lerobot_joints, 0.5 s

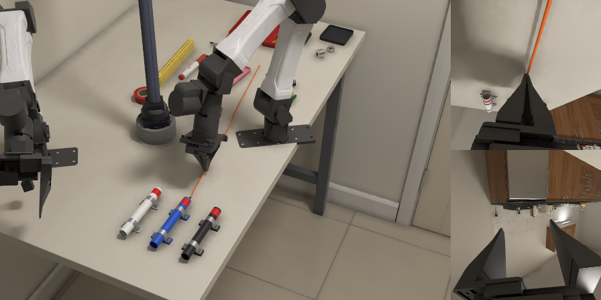R joints 3 -45 164 -10 91 -10, 355 -298 910, 95 2 -31, -8 98 -18, 75. L joints 64 -16 142 35 103 32, 173 104 820, 34 -19 -92, 49 87 0, 1. Camera 1327 -48 1836, -76 13 -64, 17 99 1
{"right_j1.pos": 2.8, "right_j2.pos": -45.3, "right_j3.pos": 163.8, "right_j4.pos": -10.4, "right_j5.pos": 91.4, "right_j6.pos": -10.3, "right_grip.pos": 100, "left_j1.pos": 63.5, "left_j2.pos": -15.9, "left_j3.pos": 141.6, "left_j4.pos": 35.4, "left_j5.pos": 102.6, "left_j6.pos": 32.2, "left_grip.pos": 1}

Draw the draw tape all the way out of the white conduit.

{"right_j1.pos": 2.8, "right_j2.pos": -45.3, "right_j3.pos": 163.8, "right_j4.pos": -10.4, "right_j5.pos": 91.4, "right_j6.pos": -10.3, "right_grip.pos": 100, "left_j1.pos": 54.1, "left_j2.pos": 1.0, "left_j3.pos": 127.6, "left_j4.pos": 30.8, "left_j5.pos": 99.5, "left_j6.pos": 23.2, "left_grip.pos": 0}
